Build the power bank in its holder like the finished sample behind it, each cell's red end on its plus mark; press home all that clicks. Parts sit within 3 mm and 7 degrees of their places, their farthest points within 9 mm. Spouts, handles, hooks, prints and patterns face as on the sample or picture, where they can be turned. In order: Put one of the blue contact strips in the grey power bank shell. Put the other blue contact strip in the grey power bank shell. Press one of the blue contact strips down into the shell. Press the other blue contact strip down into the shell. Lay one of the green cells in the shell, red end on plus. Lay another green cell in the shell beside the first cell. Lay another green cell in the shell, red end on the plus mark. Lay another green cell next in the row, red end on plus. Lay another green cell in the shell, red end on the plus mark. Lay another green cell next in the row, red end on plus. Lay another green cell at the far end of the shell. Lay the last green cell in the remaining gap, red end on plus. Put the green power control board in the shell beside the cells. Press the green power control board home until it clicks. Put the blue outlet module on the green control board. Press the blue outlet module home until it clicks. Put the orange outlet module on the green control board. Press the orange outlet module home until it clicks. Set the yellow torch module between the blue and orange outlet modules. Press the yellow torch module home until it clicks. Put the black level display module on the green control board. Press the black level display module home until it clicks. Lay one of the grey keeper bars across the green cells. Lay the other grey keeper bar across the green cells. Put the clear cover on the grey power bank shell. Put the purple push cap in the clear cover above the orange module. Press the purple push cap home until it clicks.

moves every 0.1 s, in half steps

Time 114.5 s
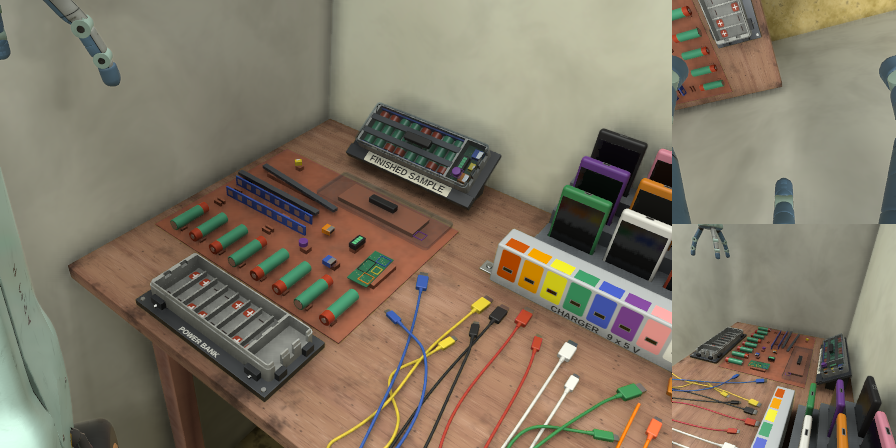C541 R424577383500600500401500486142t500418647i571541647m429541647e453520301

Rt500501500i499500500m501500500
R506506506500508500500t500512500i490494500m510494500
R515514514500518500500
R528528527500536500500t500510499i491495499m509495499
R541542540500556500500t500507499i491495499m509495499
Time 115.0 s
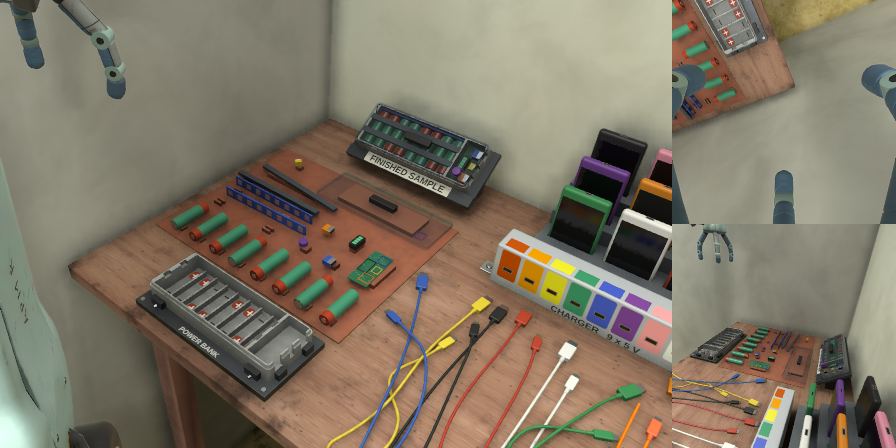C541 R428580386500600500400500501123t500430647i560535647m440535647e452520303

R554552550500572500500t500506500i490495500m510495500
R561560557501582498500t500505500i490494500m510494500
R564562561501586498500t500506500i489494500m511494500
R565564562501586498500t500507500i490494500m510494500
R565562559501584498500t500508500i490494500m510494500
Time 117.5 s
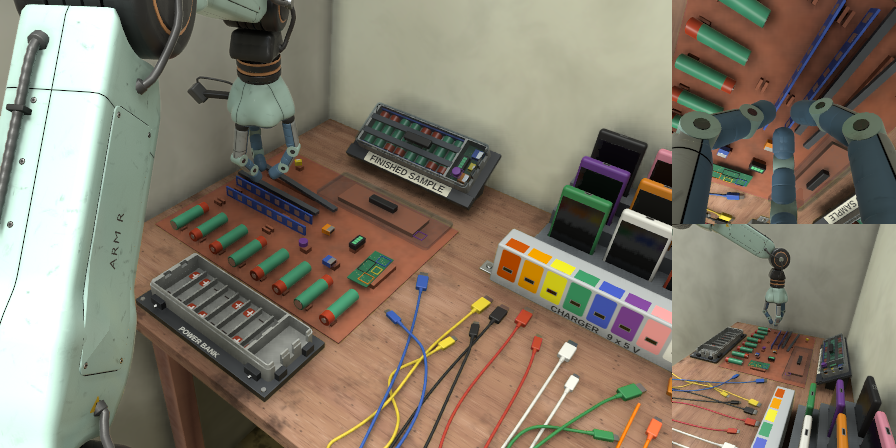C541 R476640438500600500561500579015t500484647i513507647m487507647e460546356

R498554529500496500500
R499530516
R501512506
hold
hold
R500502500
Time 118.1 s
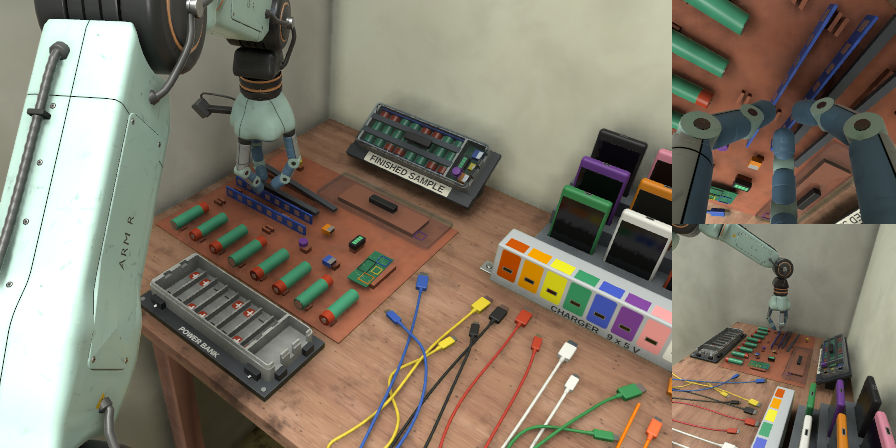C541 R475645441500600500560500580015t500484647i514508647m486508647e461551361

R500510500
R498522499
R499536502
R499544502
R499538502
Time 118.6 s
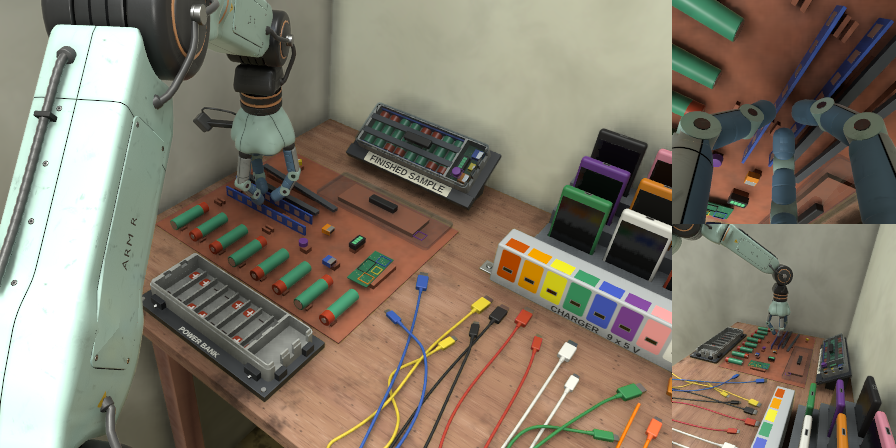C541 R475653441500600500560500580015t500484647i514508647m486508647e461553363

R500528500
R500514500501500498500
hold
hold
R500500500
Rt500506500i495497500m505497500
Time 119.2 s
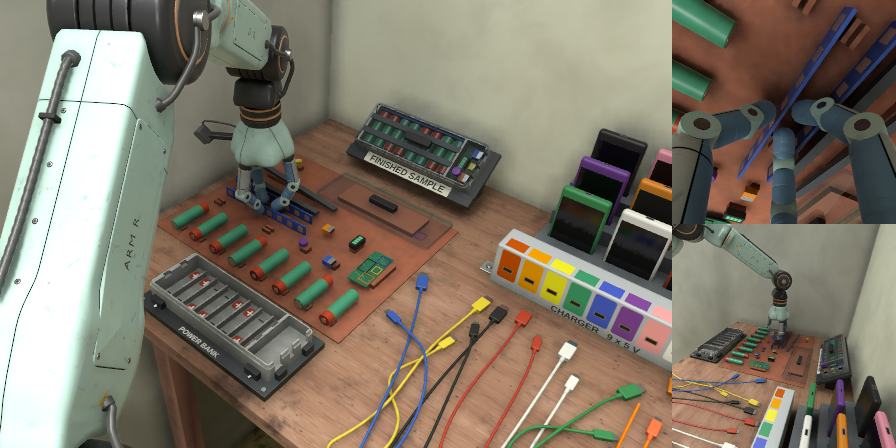C541 R475656441501600500560499580015t500484647i514508647m486508647e461555364

hold
Rt500506500i495497500m505497500
Rt500504500i495497500m505497500
Rt500500499i494497499m501499499
Rt500503498i497498498m503498498
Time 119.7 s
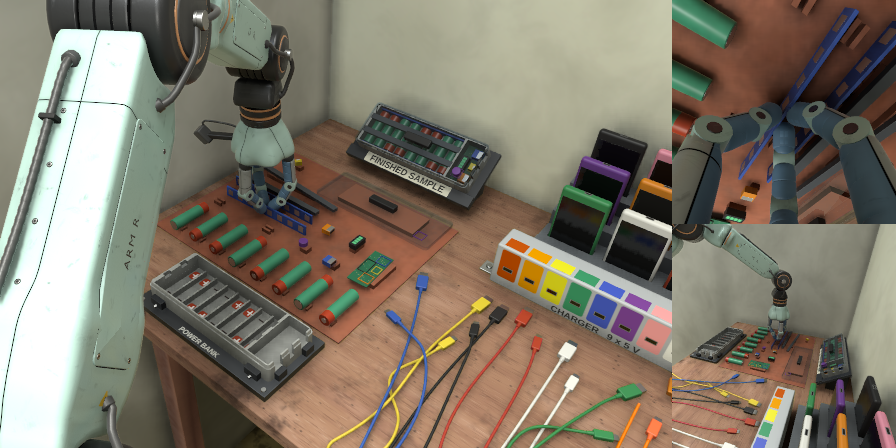C541 R475656441501600500560499580005t500489648i509505648m491505648e461555364

Rt500508496i492495495m509495495
Rt500513494i487492491m514492491
R500498500t500515493i484490489m517490489
R500490500t500514493
R500476500
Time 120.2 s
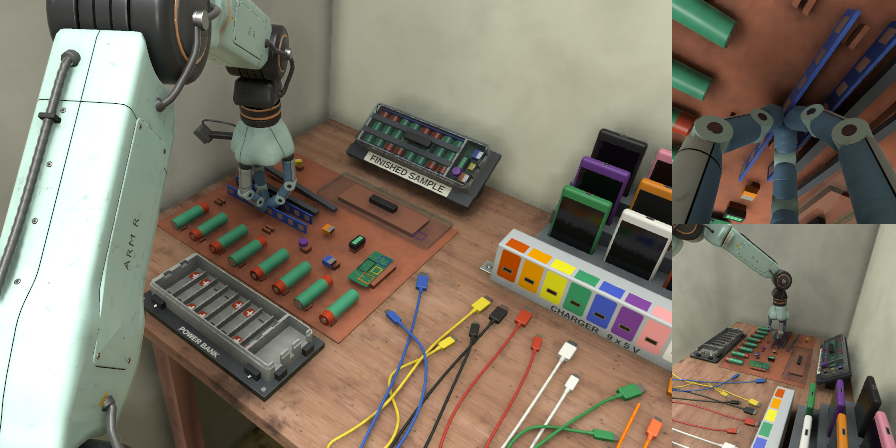C541 R475656441501600500560499580000t500491647i506505646m494505646e461554364

R499460494m514489490
R495450485
R488462450496500502500
R481480417493500503500
R476492395493502503500
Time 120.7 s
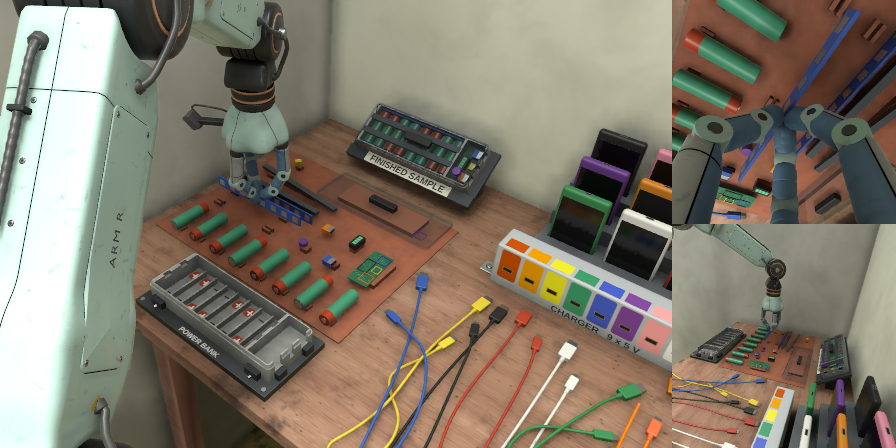C541 R473646431500600499560501580000t500491647i506505646m494505646e459544355

R474500390493502503500
R474502387493502503500
R473502389492502505500i486489489
R474502387492502505500
R474502390491502504500
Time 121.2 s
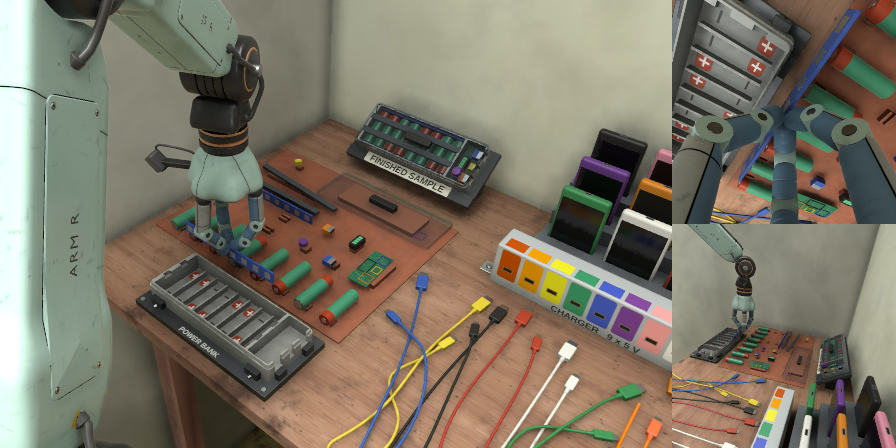C541 R466646403497600494561506579000t500491647i506505646m494505646e455531336

R477502401
R478502414493502503500
R485500437
R490500459496500502500t500514492i487489490
R495500481
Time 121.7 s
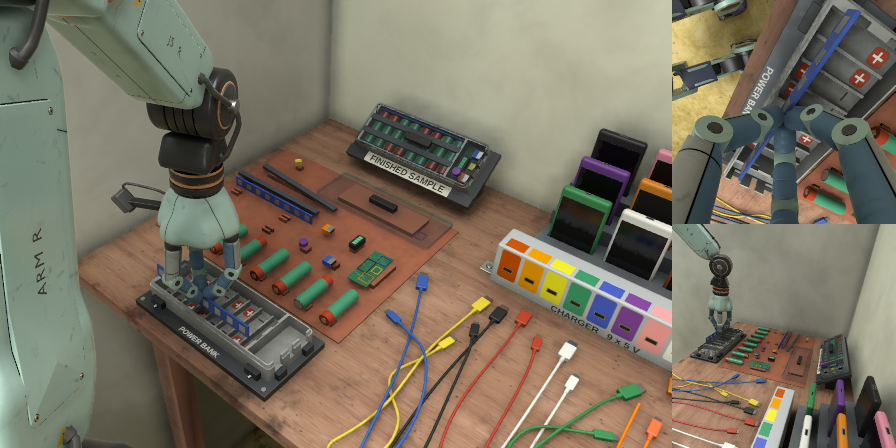C541 R461646379495599490562511577000t500491647i506505646m493505646e452525323

hold
hold
R500500500498500499500
hold
R500502500497500501500
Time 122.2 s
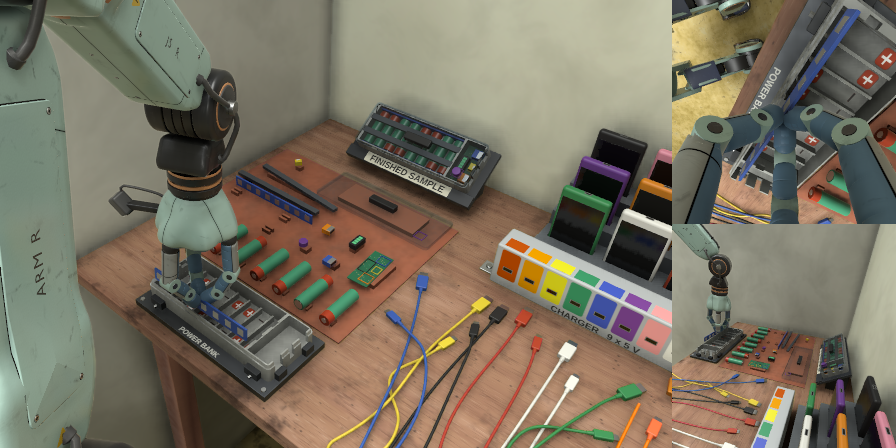C541 R461646379495599489562512577000t500491647i506505646m494505646e452525323

R503506499496500502500
R503508499
R500506500
R497504501
hold
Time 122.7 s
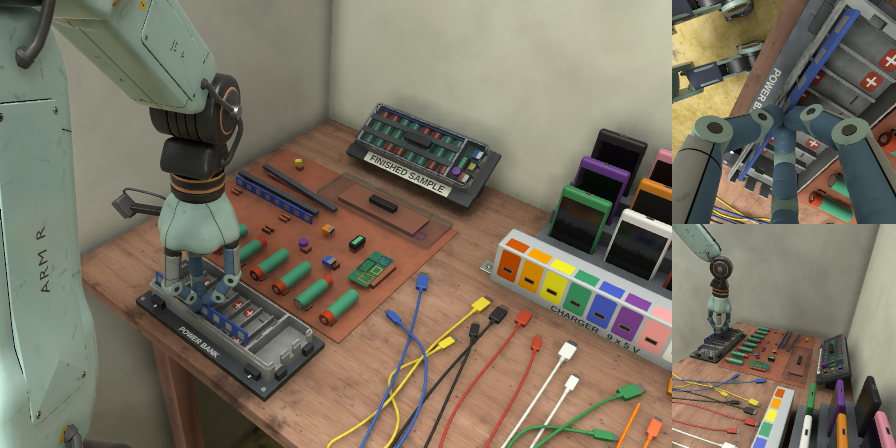C541 R461648379494599487562514577000t500491647i506505646m494505646e453526325

R497502501i488488491
R500504500502500504500
R500504500
R499502497
R498504496t500515492m513489491
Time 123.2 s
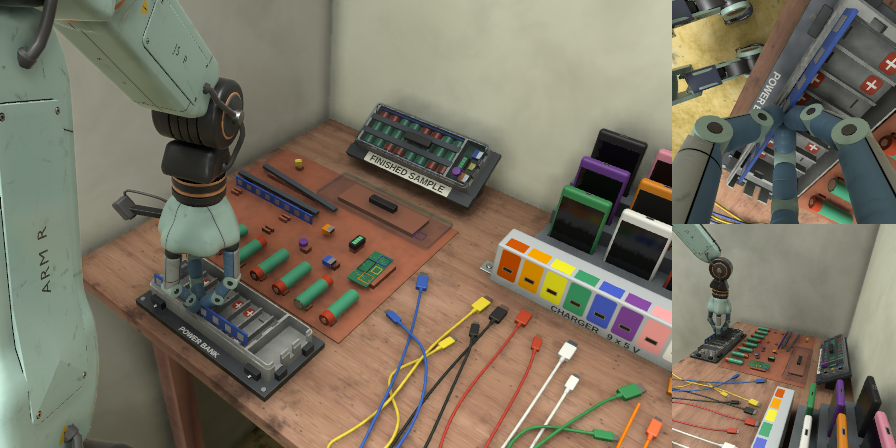C541 R461649378492599488562514577000t500491647i506505646m494505646e453526325

R499506497
R500508500t500514492i485490489m515490489
R500510500
R500510500
hold
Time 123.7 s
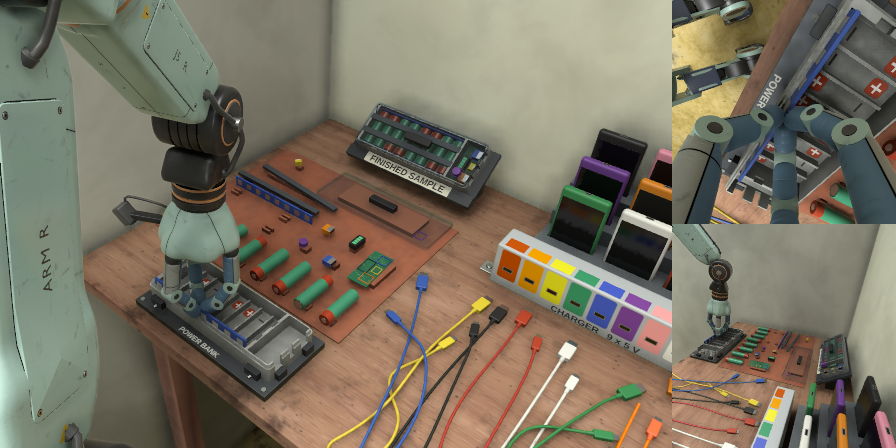C541 R461651378492599488562514577000t500491647i506505646m494505646e453526326

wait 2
Rt500507496i492495495m508495495
Rt500499500i499500500m501500500
Rt500498500i502501500m498501500
Rt500496500i504502500m497502500
Rm497501499
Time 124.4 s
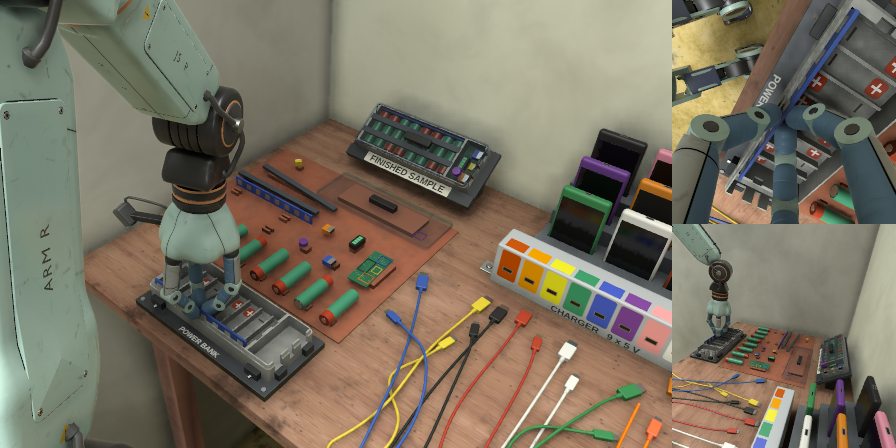C541 R461651378492599488562514577005t500488647i508506646m492506646e453526327

hold
hold
hold
R500496500i501500500
R500488500m499500501
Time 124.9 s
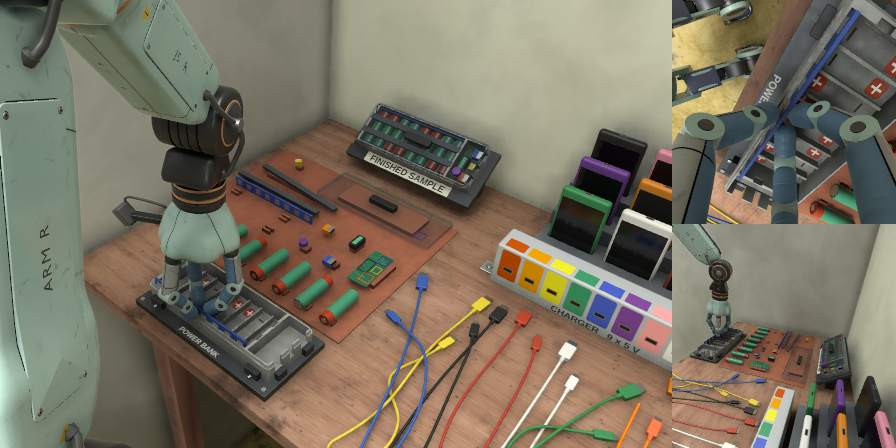C541 R461650378492599488562514577010t500486647i510507646m490507646e453526326

R500478500i501500500
R501468506i501500500m499500501
R506468528503500499500i501500500m499500500
R515482563504500498500
R523496592504500498500
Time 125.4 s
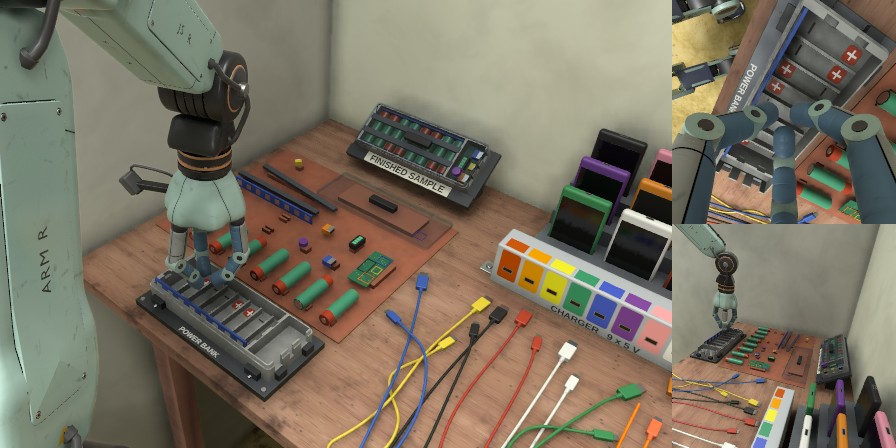C541 R463644388493599490562512577011t500486647i511507646m488507646e453526326

R527506601504500498500
R527510601505500496500
R526510603508500495500
R523510604508500495500
R526510603508500495500
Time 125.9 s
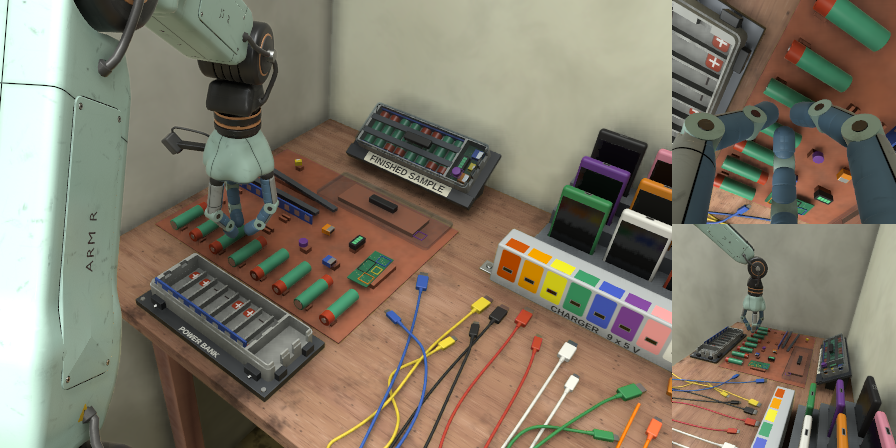C541 R470646416496600494562507578011t500486647i512507646m488507646e457536345

R526510603
R526510603507500497500
R525510600508500495500
R521508591506500494500
R517506574505498496500
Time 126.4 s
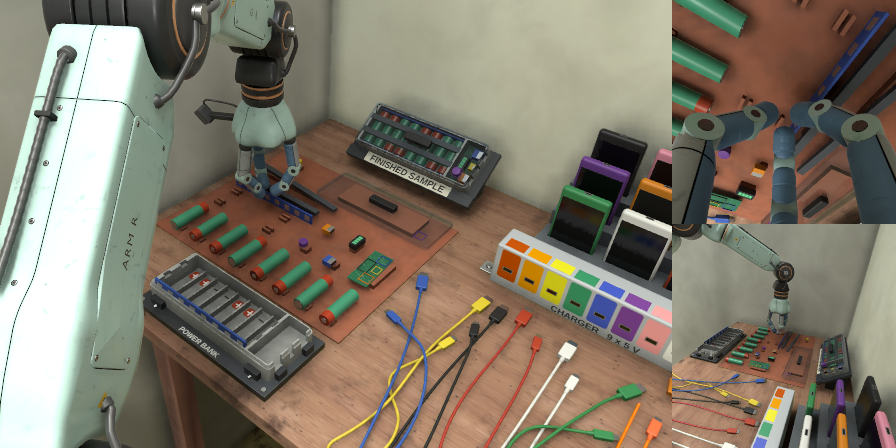C541 R476649442500600498562502578011t500486647i512507646m488507646e461553363

R512506552
R507504530503500499500
hold
R501500503503500499500
hold
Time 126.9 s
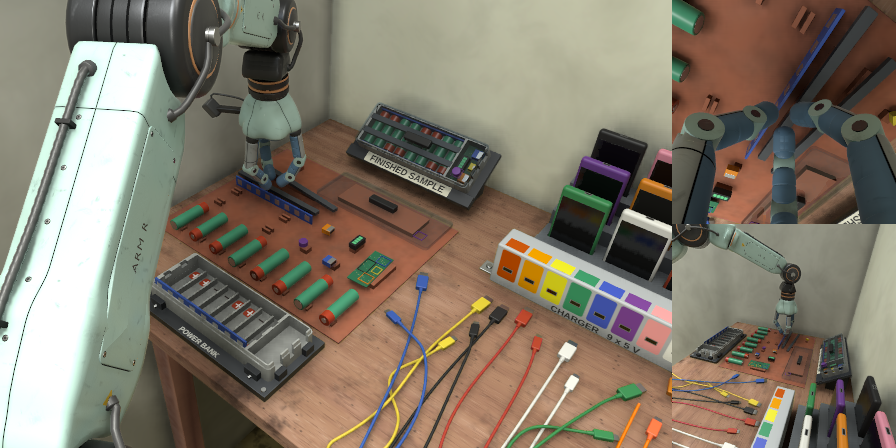C541 R477649448500600500562500578011t500486647i512507646m488507646e463559367

hold
R500506500
R500516500
R500526500
R500530500
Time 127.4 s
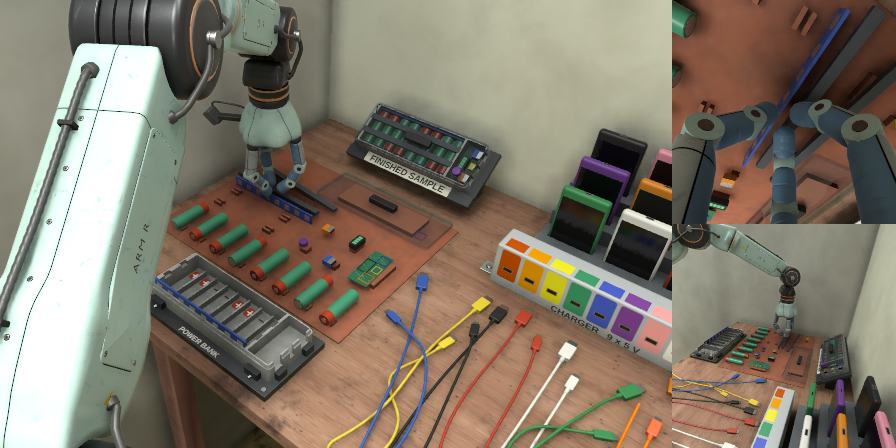C541 R477653448501600500562500578011t500486647i512507646m488507646e463560368

R501524498
R499518497
hold
hold
R500500500
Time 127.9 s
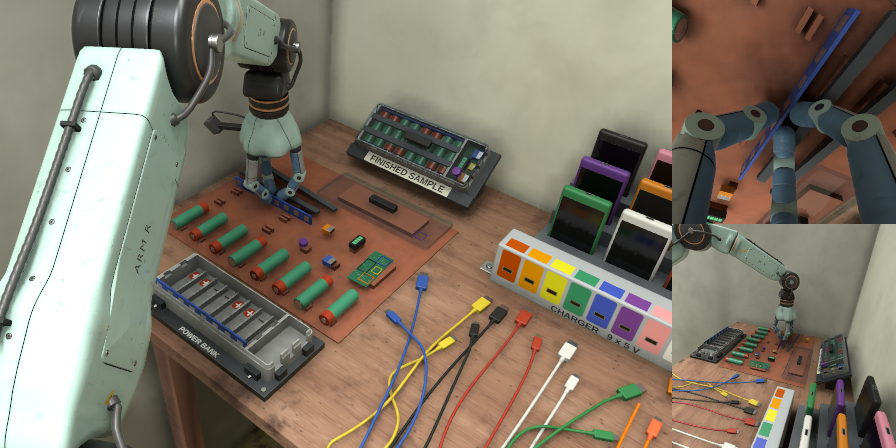C541 R477656448500600500562500578011t500486647i512507646m488507646e463561369

hold
Rt500505500i496497500m504498500
hold
Rt500505500i496497500m504498500
Rt500500499i495497500m500499500
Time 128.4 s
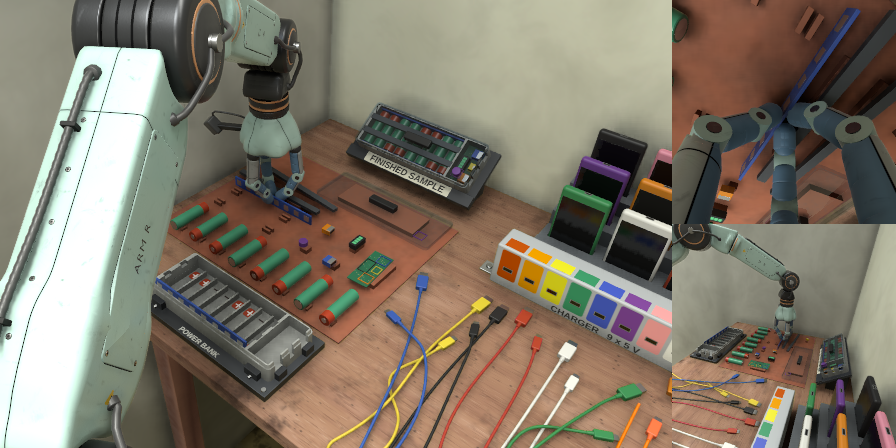C541 R477656448501600500562500578006t500490647i509506647m491506647e463561369

Rt500500499i495496499
Rt500503499i498498499m502498499
Rt500509496i493496495m508495495
Rt500514494i488493492m514492492
R500498500t500515492i485490489m516490490
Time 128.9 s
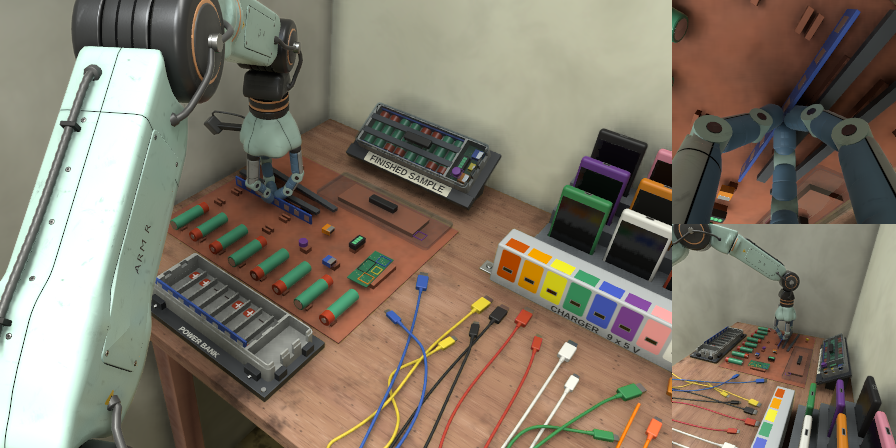C541 R477657448500600500562500578001t500491647i506505647m493505646e463561369

R500488500
R500476500m513490491
R500460496i486489490
R498450485m513490491
R494462454501500498500
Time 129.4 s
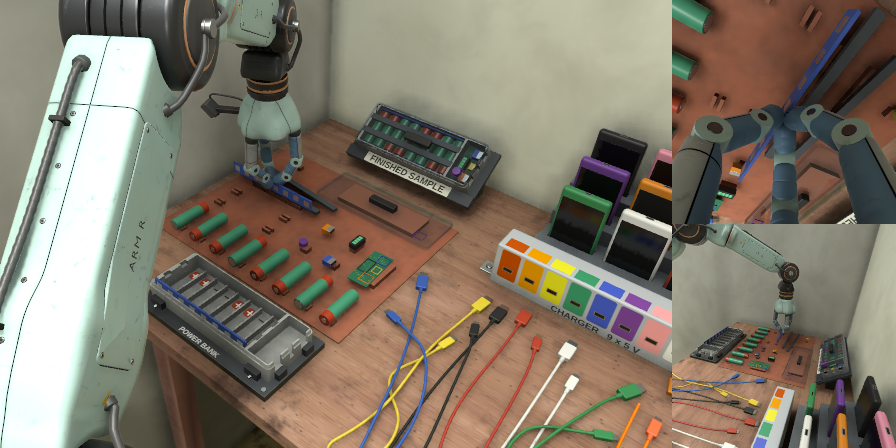C541 R477647445501600501562499578000t500491647i506505646m493505646e462557366

R489480420502500497500
R486490402502500497500
R487498396502500497500
R489502397502502497500i487488490m513489491
R487502396500502496500
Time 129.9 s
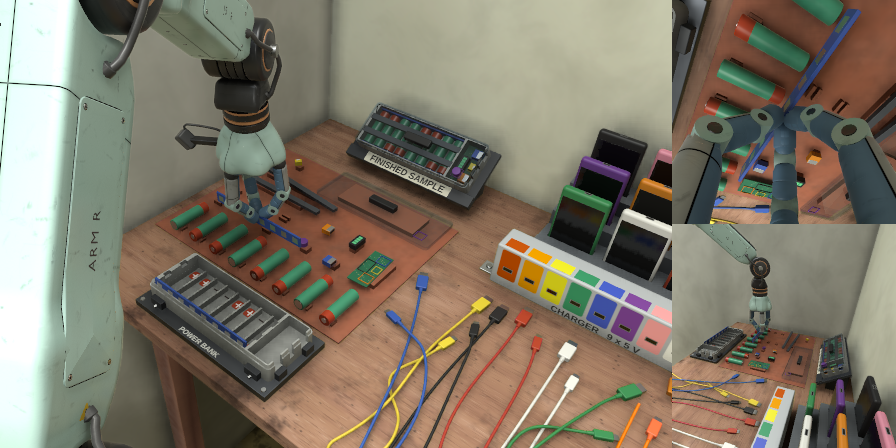C541 R474646421504600504562495578000t500491647i506505646m493505646e458537347

R485500394500500496500
R486500397500500496500
R490502409500500496500
R491502424i485490489m514491490
R493500444
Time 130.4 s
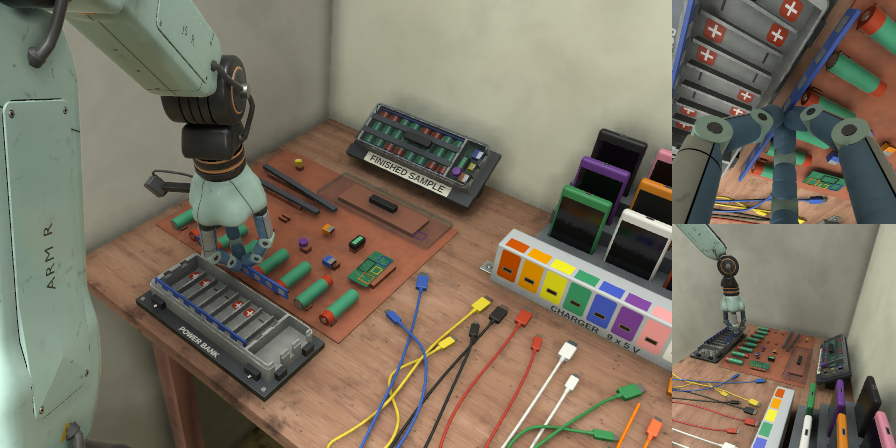C541 R471646394508600506562491578000t500491647i506505646m493505646e453527328

R496500465500502500500
R499500483
R500500496498500499500
hold
hold
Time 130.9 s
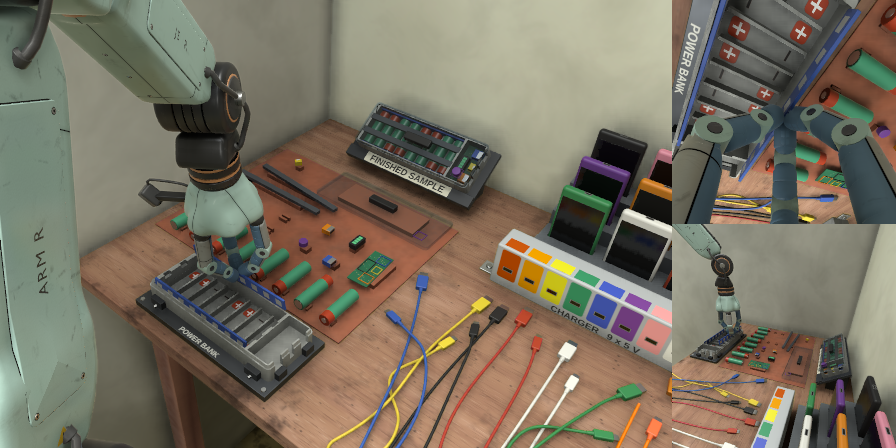C541 R471646391508600505562491578000t500491647i506505646m493505646e453525324

R500504500
R500510500
R500510500
R500506500
R499502502
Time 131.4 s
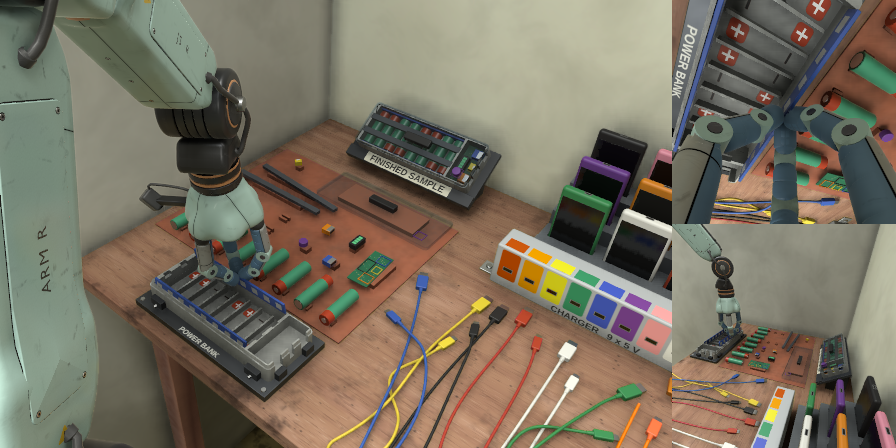C541 R471648391508600505562491578000t500491647i506505646m493505646e453526325

R498502503
R499504502502500501500
R500504500504498505500
R502502501
R503502502
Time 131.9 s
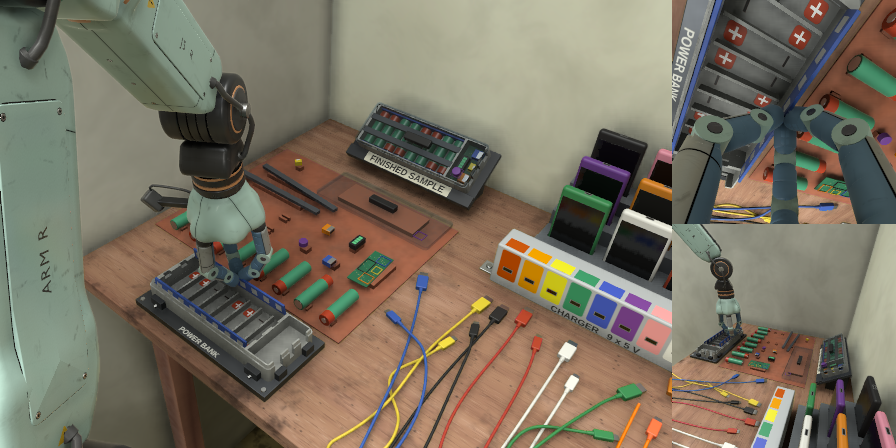C541 R471649391506600507562491578000t500491647i506505646m493505646e453526326

R502506504
R502508501
R502510501
R500510500
R500506500
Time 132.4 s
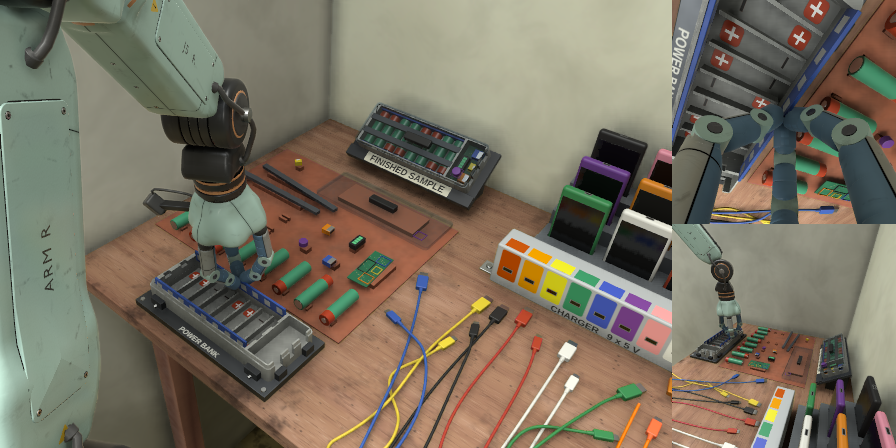C541 R471650391506600507562491578000t500491647i505505646m493505646e454526327

Ri487490490
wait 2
Rt500507497i493494496m507495496
Rt500499500i499500500m500500501
Rt500498500i502501500m498501500
Rt500496500i504502500m496502500
Rt500490499i510506500m490506500
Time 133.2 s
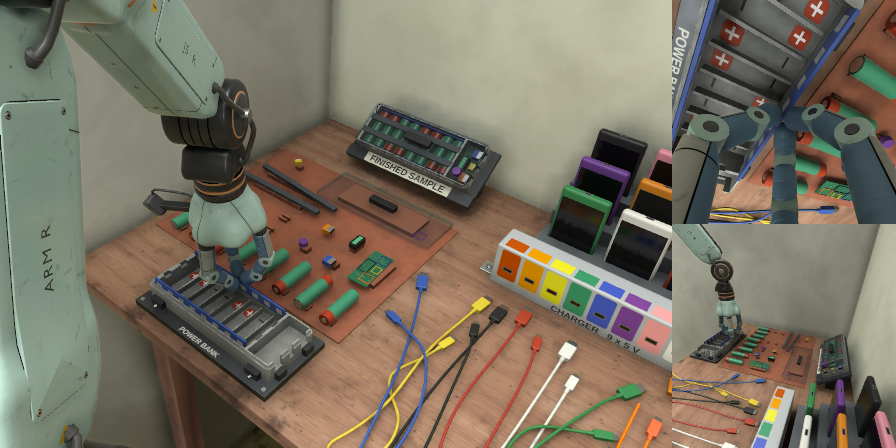C541 R471650391506600507562491578004t500488647i506505645m492505645e454526327

Rt500485499i517508501m484509501
Rt500489499i515507501m487507501
R500500500t500496500i507503501m494503501
hold
hold
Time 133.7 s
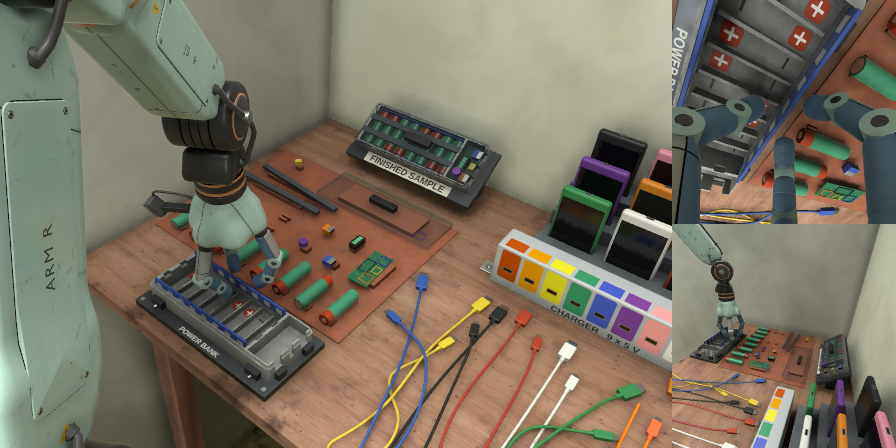C541 R471651391506600507562491578033t500476646i521513646m479513647e454526327

Rm501499500
hold
R500488500500502500500
R500468500500504500500
R502464497501522503500
R504480493501556506500
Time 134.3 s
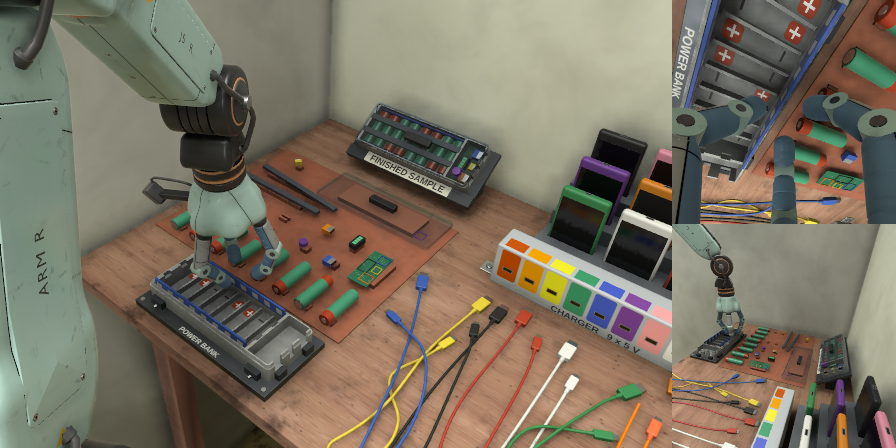C541 R471647391506600507565491576032t500476646i521512646m479512646e453525324

R507492493500584507500
R508498491499598509500
R509500489500600507500
R509500489500600507500
R509500489499598506500
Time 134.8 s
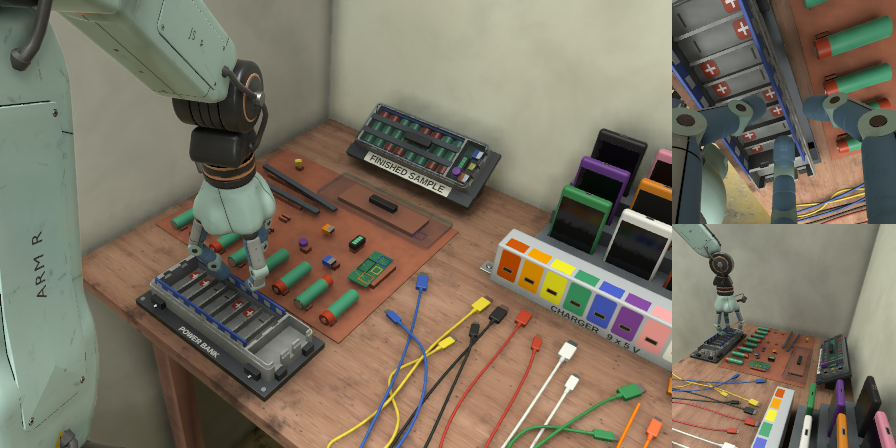C541 R473645388503600503600497495032t500476646i521512646m479512646e454525323

R509500489497592505500
R507502493498576503500
R503500495499552502500
R502500497499530502500
R501500498500514500500
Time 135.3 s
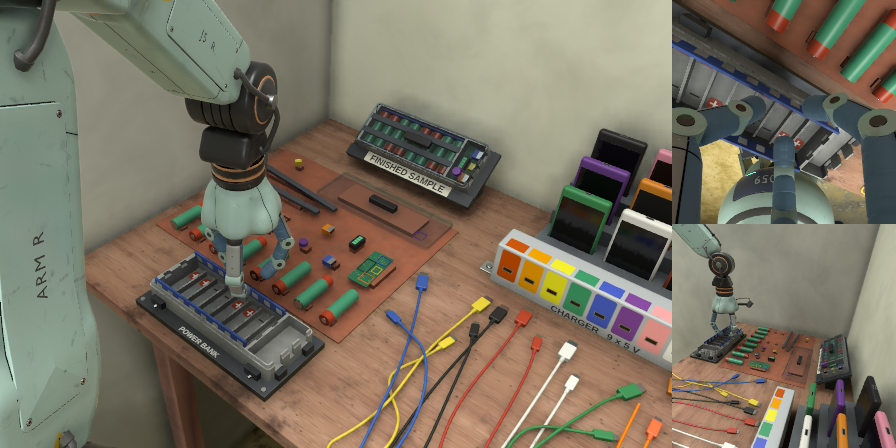C541 R475645386500600500580500440032t500476646i521512646m479512646e454525324

hold
hold
R500508500
R500518500
R500524500
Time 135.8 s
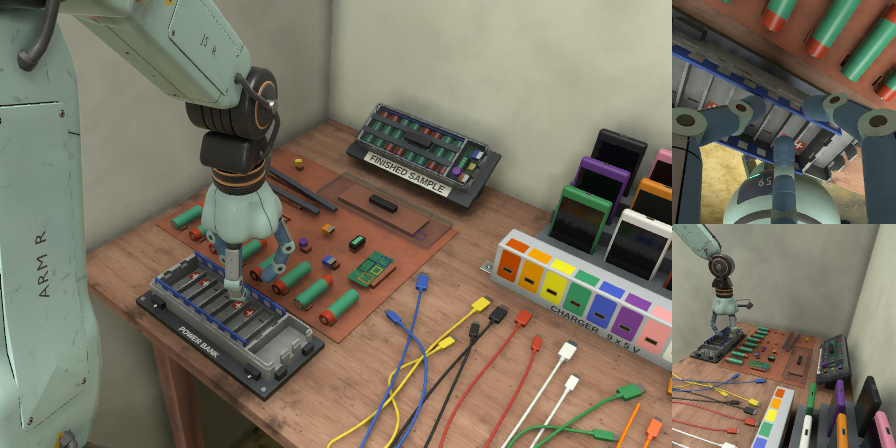C541 R475647386501600500578500437032t500476646i521512646m479512646e455526325

R502524501
R501524498
R501522498
R500522500
R502522501
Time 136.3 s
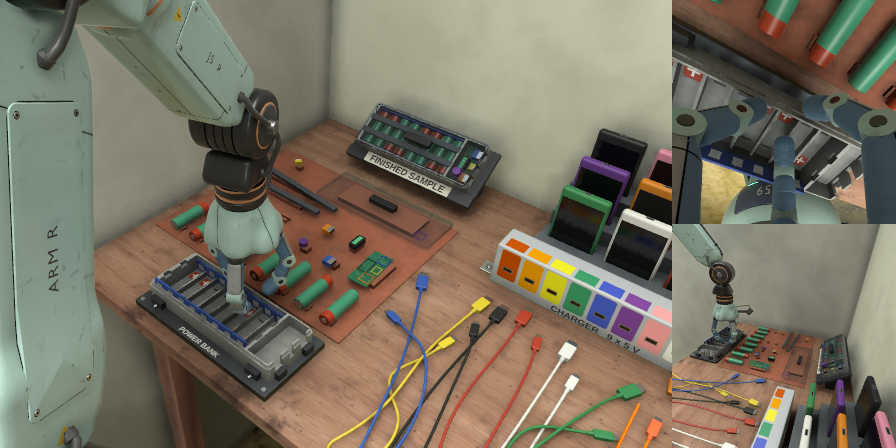C541 R475652386500600501578500437031t500478645i521512646m479512646e456527329

R503526502t500498502
R504530500
Rt500494505
Rt500491506
Rt500489507
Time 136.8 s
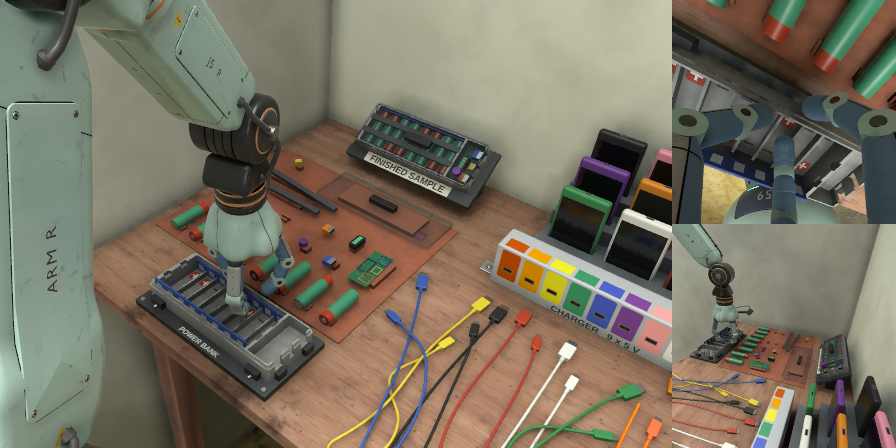C541 R475653387499600502578502438028t500483642i521512646m479512646e456527329

Rt500488508
Rt500486508
R506520499t500485508
R504514498t500484508
R504506498t500484507
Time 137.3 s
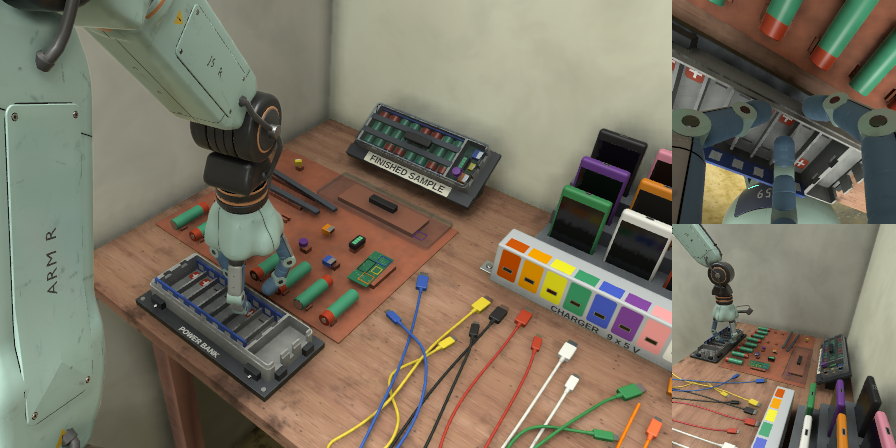C541 R475652386499600502578502437029t500480646i521512646m479512646e456527328

R501498498t500484506
R497486498t500486504
R491474492497500498500
R478474475t500501499
R469484459t500509496
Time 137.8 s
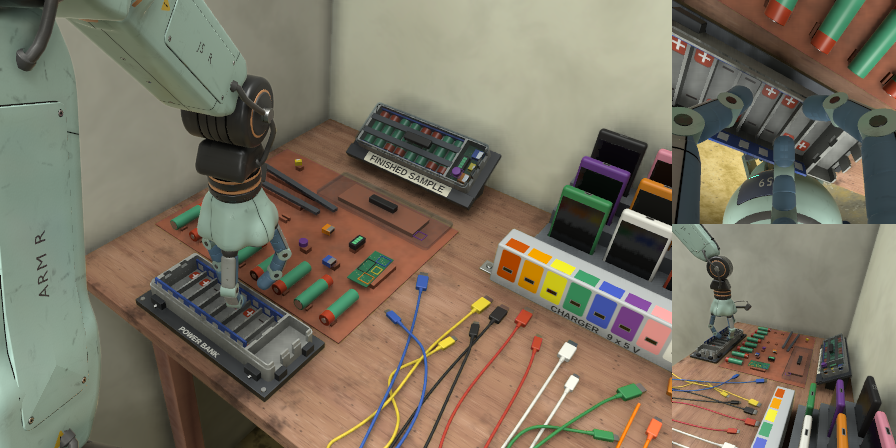C541 R473647383501600500578500437040t500465651i521512646m479512646e454525323

R465494457t500510496
R468500464t500507497
R476502474
R486502482t500502499
R494510491
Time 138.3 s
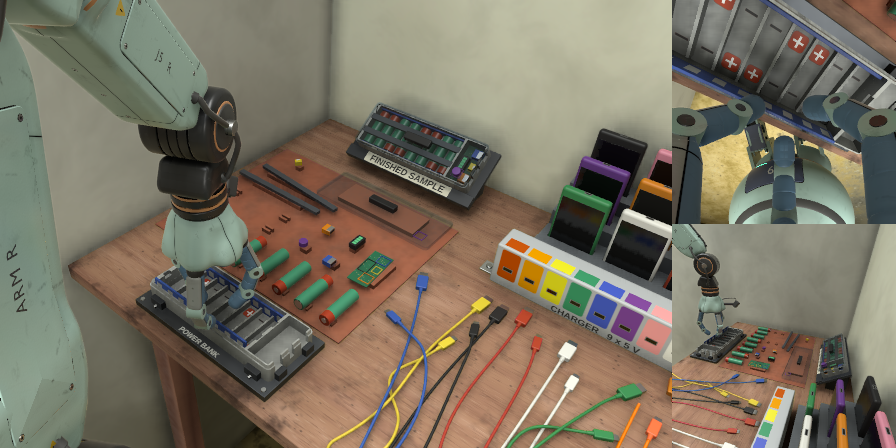C541 R466647375501600500578499437033t500475647i521512646m479512646e451522315

R498520499
R500524500
R500524500
R498524499
R499522497
